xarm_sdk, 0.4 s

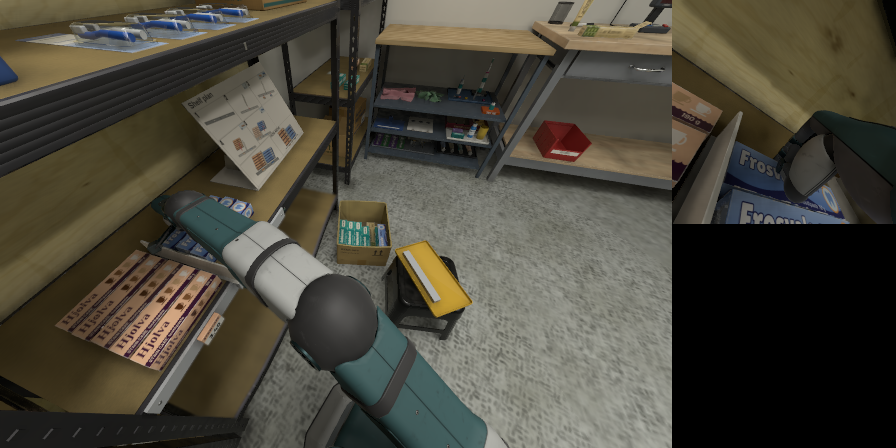R 82 804 669, 2 35 -94, 4 94 35, 0, tips 21 44 80, 17 48 124, 6 43 74. Base. Head 35 49. Camera 4 219 1129, 54 38 -75, 58 -81 0
arm.set_servo_cartesian([81.9, 803.7, 669.1, 159.6, 0.1, 177.5])
arm.set_gripper_position(0)
arm.move_thumb(21.2, 43.6, 80.4)
arm.move_index(17.2, 47.7, 124.2)
arm.move_middle(6.0, 43.4, 74.3)
base.move(0.0, 0.0, 0.0)
head.move(35.4, 48.6)

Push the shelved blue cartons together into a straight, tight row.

arm.set_servo_cartesian([89.0, 795.6, 669.3, 159.5, 0.1, 177.0])
arm.move_thumb(21.8, 44.3, 80.4)
arm.move_index(17.1, 50.4, 125.5)
arm.move_middle(6.0, 43.4, 74.2)
